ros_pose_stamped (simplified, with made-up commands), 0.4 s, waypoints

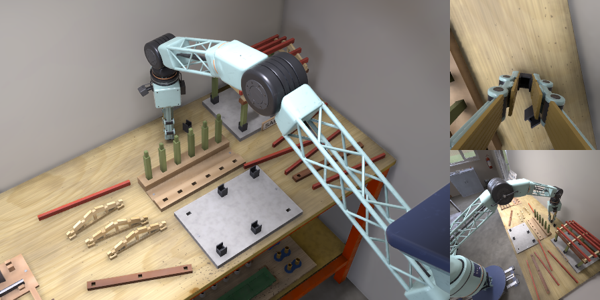R 1059 92 28, 0 0 -100, 90 -43 0, 22. Base. Camera -61 730 1379, 52 -41 -75, -60 -80 3
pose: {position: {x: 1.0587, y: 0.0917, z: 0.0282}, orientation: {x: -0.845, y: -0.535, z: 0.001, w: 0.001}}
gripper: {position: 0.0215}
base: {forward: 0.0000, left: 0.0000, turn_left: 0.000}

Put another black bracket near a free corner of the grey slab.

pose: {position: {x: 1.0399, y: 0.0993, z: 0.1789}, orientation: {x: -0.837, y: -0.547, z: 0.001, w: 0.002}}
gripper: {position: 0.0000}
base: {forward: 0.0001, left: 0.0000, turn_left: 0.000}
